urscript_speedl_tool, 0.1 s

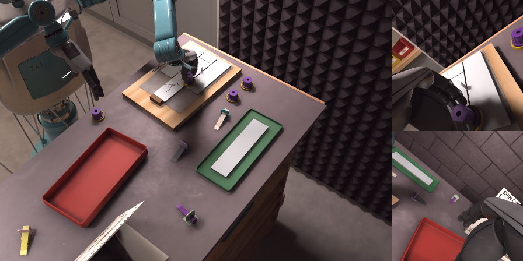R -339 881 866, 0 100 0, 69 0 -73, 96, tips 15 -12 123, 21 106 124, 4 106 125. L -60 1063 1073, 0 100 0, -38 0 -93, 25, tips 15 -27 124, 25 -66 125, 6 -68 126. Base. Camera 1130, -3 79 62, 100 3 0

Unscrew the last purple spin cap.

speedl(in_tool([0.000, 0.000, 0.000, 0.00, 0.00, 0.00]), a=5) # right
rq_move(0) # right
set_thumb([0.000, 0.000, 0.000]) # right
set_index([0.000, 0.000, 0.000]) # right
set_middle([0.000, 0.000, 0.000]) # right
speedl(in_tool([0.000, 0.000, 0.000, -0.05, 0.03, 1.91]), a=5) # left
rq_move(175) # left
set_thumb([0.000, 0.016, 0.000]) # left
set_index([0.000, -0.018, -0.002]) # left
set_middle([0.000, -0.025, 0.001]) # left
set_base([0.000, 0.000, 0.00])
